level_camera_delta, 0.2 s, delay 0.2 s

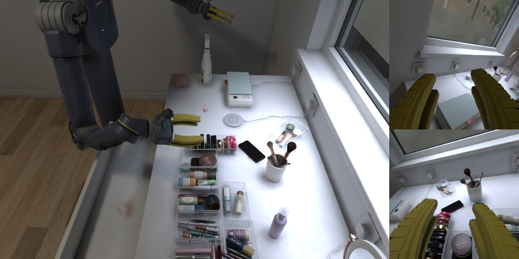R 13 654 674, 93 27 23, 13 36 -92, 54. L 177 572 1455, 75 8 -66, -58 -40 -71, 54. Camera 1031, 0 69 72, 100 0 0

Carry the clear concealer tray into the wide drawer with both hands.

R535509521502502508493 L518496453501506505493
